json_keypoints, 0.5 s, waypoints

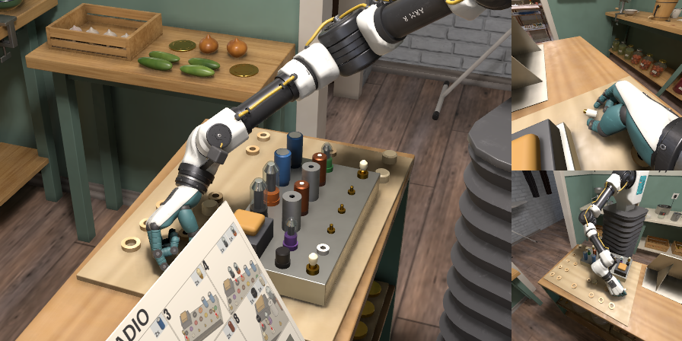R 391 -503 26, 23 54 -81, 92 -40 0, 14, tips 16 27 125, 15 67 125, 6 43 74, -10 40 66, -21 39 59. Base. Camera 1069 303 882, -62 -58 -53, -68 73 0
{"arm": {"points": [363.4, -567.5, 123.8, 375.9, -496.6, 26.3, 406.7, -509.8, 26.4], "thumb": [15.7, 26.7, 124.6], "index": [15.2, 67.2, 125.4], "middle": [6.5, 43.4, 74.0], "ring": [-9.8, 40.1, 66.2], "little": [-21.2, 39.1, 59.2]}, "base": [0.0, 0.0, 0.000]}

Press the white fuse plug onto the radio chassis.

{"arm": {"points": [358.4, -580.1, 108.0, 376.7, -494.2, 24.5, 408.3, -507.8, 24.5], "thumb": [14.2, 25.5, 124.5], "index": [14.9, 67.3, 125.4], "middle": [6.4, 43.5, 74.1], "ring": [-9.9, 40.1, 66.0], "little": [-20.9, 39.1, 59.3]}}
